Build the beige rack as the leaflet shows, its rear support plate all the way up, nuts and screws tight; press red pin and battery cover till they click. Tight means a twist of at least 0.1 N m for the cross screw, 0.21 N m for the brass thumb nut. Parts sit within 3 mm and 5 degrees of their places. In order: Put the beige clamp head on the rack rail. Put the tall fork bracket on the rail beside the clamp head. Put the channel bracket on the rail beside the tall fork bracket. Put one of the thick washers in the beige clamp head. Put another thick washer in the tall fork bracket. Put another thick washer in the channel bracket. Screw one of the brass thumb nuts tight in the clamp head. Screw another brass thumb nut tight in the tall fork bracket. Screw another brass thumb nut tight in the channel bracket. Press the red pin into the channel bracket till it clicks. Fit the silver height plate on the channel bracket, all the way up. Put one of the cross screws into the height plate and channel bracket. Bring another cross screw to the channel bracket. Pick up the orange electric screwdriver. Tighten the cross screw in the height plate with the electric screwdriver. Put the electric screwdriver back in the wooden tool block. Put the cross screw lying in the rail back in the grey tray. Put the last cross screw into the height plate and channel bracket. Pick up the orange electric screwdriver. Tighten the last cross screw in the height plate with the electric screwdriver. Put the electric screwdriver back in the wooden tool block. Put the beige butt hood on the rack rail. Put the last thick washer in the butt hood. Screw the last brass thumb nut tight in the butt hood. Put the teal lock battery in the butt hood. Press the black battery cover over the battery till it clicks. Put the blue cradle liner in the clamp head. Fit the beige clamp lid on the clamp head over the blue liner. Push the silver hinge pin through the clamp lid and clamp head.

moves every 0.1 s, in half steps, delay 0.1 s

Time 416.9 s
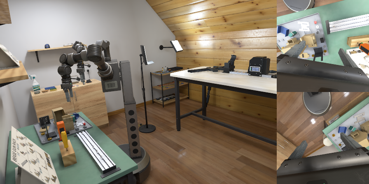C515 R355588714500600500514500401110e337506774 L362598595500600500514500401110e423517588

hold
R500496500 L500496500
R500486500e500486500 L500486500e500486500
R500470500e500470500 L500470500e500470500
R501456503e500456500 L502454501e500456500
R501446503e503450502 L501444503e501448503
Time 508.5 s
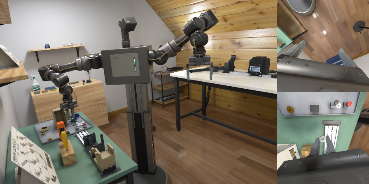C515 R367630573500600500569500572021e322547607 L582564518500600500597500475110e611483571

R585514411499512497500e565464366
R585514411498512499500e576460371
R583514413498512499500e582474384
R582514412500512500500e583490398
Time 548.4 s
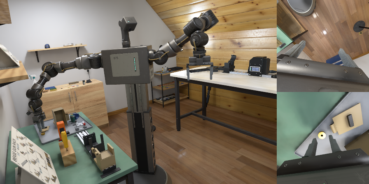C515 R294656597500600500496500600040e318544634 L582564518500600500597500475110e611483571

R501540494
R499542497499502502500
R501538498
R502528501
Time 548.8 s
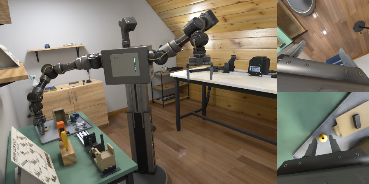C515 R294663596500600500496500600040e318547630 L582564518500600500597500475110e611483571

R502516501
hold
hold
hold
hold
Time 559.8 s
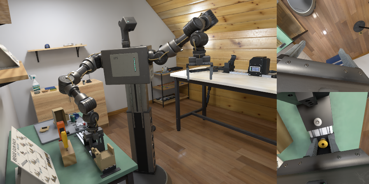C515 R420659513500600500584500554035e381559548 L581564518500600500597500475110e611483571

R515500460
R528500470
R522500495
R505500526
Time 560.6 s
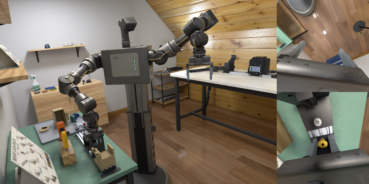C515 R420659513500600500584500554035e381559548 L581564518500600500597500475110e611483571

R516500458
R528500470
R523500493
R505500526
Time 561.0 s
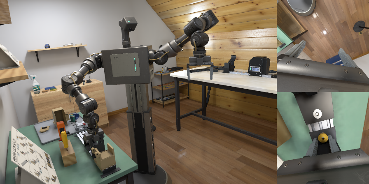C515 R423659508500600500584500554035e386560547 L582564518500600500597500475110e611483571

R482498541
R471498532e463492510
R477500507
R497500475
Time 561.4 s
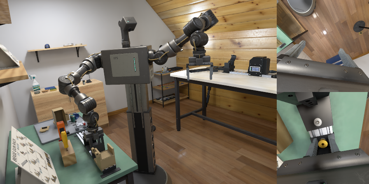C515 R420659513500600500584500554035e381560548 L581564518500600500597500475110e611483571

R517500461
R528500470
R523500493
R505500526
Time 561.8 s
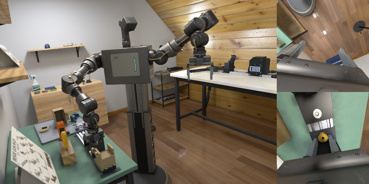C515 R423659508500600500584500554035e386559546 L582564518500600500597500475110e611483571

R486500543
R482498538
hold
hold
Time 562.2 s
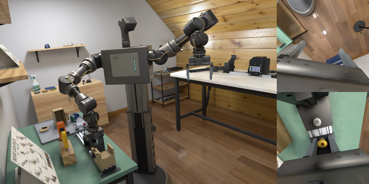C515 R421659514500600500584500554035e381559548 L581564518500600500597500475110e611483571

hold
hold
R494500494
R487500487
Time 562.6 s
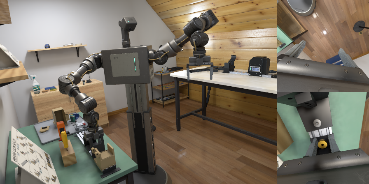C515 R420659514500600500585500553035e381559548 L582564518500600500597500475110e611483571

R495500469
R515500460
R526500469
R525500494
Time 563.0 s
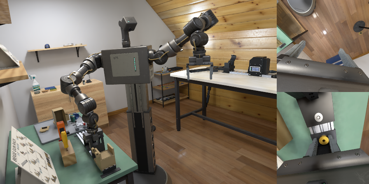C515 R422659509500600500584499554036e384560547 L582564518500600500597500475110e611483571

R504500524
R484500542
R471500532
R474500508e481492505
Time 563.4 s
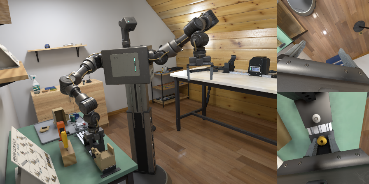C515 R421659512500600500584500554035e383560547 L582564517500600500597500475110e611483571

R496498476
R518498459
R529498468
R523500493
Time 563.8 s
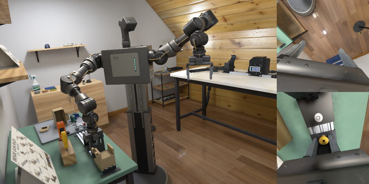C515 R421659509500600500584500554035e384559547 L582564518500600500597500475110e611483571

R505500526
R484500542
R471500532
R477500507
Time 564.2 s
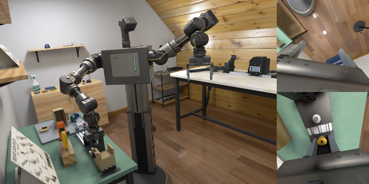C515 R421659513500600500584500554035e383559547 L582564517500600500597500475110e611483571

R495498474
R516498458
R526500469
R525500494
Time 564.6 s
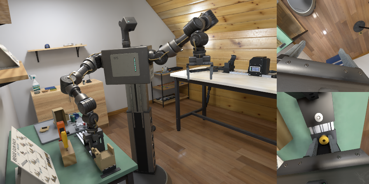C515 R421659509500600500584499554036e384560547 L582564518500600500597500475110e611483571

R505500526
R485498540
R472498530
R477500507
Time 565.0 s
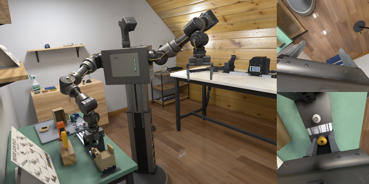C515 R421659512500600500584500554035e383560547 L582564517500600500597500475110e611483571

R496500476
R517500461
R528500470e542494485
R523500493
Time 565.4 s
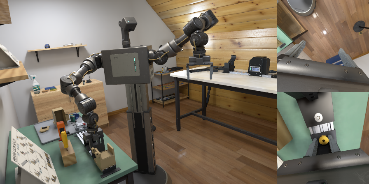C515 R422659509500600500584499554035e383560547 L582564518500600500597500475110e611483571

R505500526
R485500540
R472500530
R477500507
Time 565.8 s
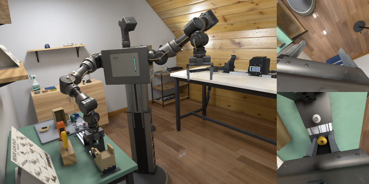C515 R421659513500600500584500554035e383559547 L582564517500600500597500475110e611483571

R494498475
R515498460
R528500470
R523500493
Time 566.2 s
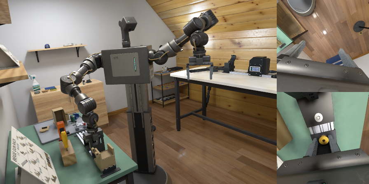C515 R422659509500600500584499554035e384560547 L582564518500600500597500475110e611483571

R505500526
R485500540
R472500530
R477500507
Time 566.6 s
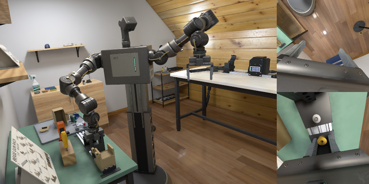C515 R421659513500600500584500554035e383560547 L582564517500600500597500475110e611483571

R496498476
R517500461
R528500470
R523500493
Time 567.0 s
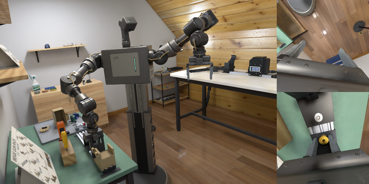C515 R422659509500600500584500554035e384560547 L582564518500600500597500475110e611483571

R505500526e487496502
R487500541
R472500530
R477500507
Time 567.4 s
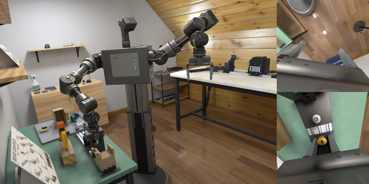C515 R421659513500600500584500554035e383559547 L582564517500600500597500475110e611483571

R495498474
R515498460
R528500470
R523500493
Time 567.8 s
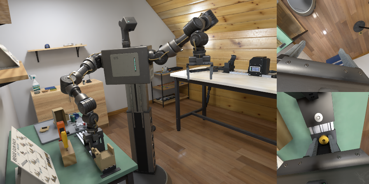C515 R421659509500600500584500554035e384560547 L582564518500600500597500475110e611483571

R505500526
R488498539
R472500530
R477500507
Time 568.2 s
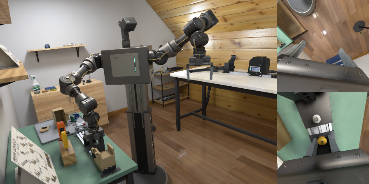C515 R421659513500600499584500554035e382560548 L582564517500600500597500475110e611483571

R494500475
R515500460
R517500464
hold
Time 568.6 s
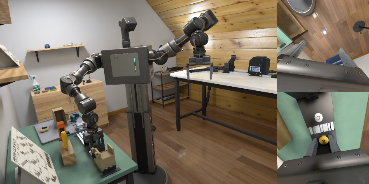C515 R421659510501600500584499554036e383560547 L582564518500600500597500475110e611483571

hold
hold
hold
R508500502
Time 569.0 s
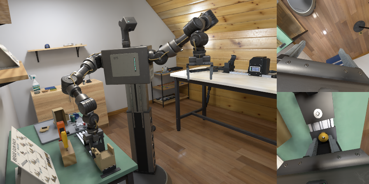C515 R422659508501600500584499554036e385560547 L582564518500600500597500475110e611483571

R515500509
R507500527
R488498539e466494510
R472500530
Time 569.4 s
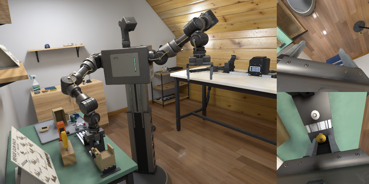C515 R423659510500600499584500554036e385560547 L582564517500600500597500475110e611483571

R474500508
R493500477
R514498462
R527498467
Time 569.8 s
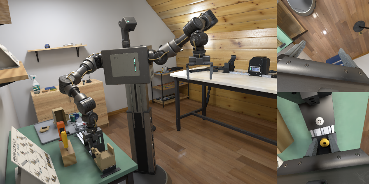C515 R419659512500600500584499554036e381560548 L582564518500600500597500475110e611483571

R525500490
R507500523
R488500539
R474500531
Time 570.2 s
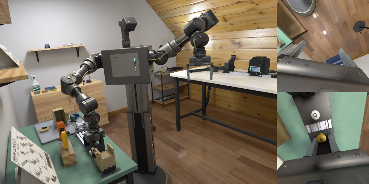C515 R423659510500600499584500554036e384560547 L582564517500600500597500475110e611483571

R473500509
R495498478
R517500461
R528500466
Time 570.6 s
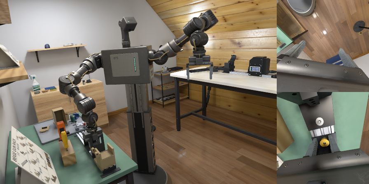C515 R420659512500600500584500554036e381560548 L582563519500600500597500475110e611483571

R525500490
R504502524
R489500540500498500500e465496511
R482500534498486499500e463492510
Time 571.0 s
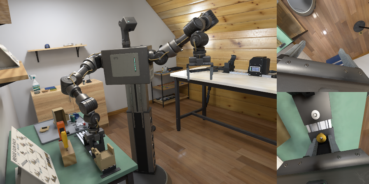C515 R423659510501600499584500554036e385560547 L582564517500600500597500475110e611483571

R491500515496474495500e471490508
R498500496492464493500
R499500490492464493500
R499500490495476497500
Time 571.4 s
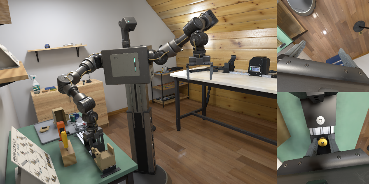C515 R421659512504600496574500568035e379559549 L582564518500600500597500475110e611483571

R499500495
R501500498500498500500
hold
hold
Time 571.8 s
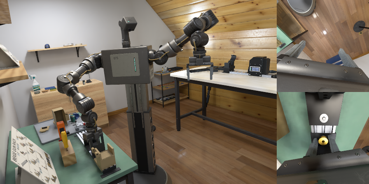C515 R421659511505600495568500573035e378558549 L582564518500600500597500475110e611483571

R499500502500500500465
hold
hold
hold
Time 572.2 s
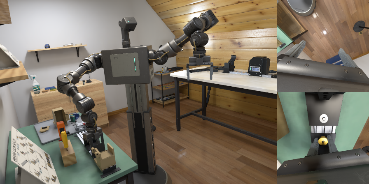C515 R421659511505600495568500573029e378558549 L582564518500600500597500475110e611483571

R500500500500510500500
R500500500500524500500
R500500500500538500500
R500500500500544500500
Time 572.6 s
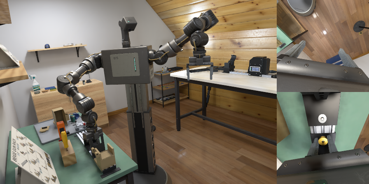C515 R421659512505600495574500567028e378559549 L582564518500600500597500475110e611483571

R500500500500538500500
hold
hold
hold
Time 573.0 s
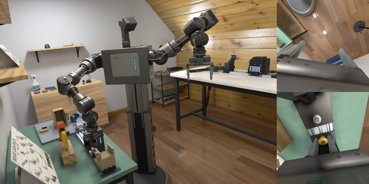C515 R421659512504600494586500552029e377561550 L582564518500600500597500475110e611483571

R500500500500504500510
hold
hold
hold
hold
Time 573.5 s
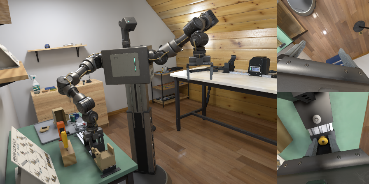C515 R421659511504600494586500551039e378561550 L582564518500600500597500475110e611483571

hold
R499490502
R499472502
R497446501e483460497
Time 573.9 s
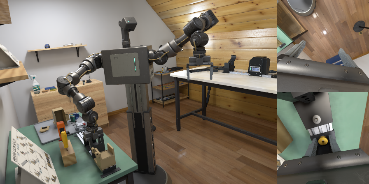C515 R421658512503600494586500550039e377561550 L582564518500600500597500475110e611483571

R498422503e480442495
R483412520
R463416545
R441434570
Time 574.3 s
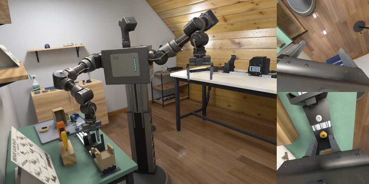C515 R419644514503600494586500550039e373551549 L582564518500600500597500475110e611483571

R427452585502498501500
R422470593
R420480597
R421486599e409486576
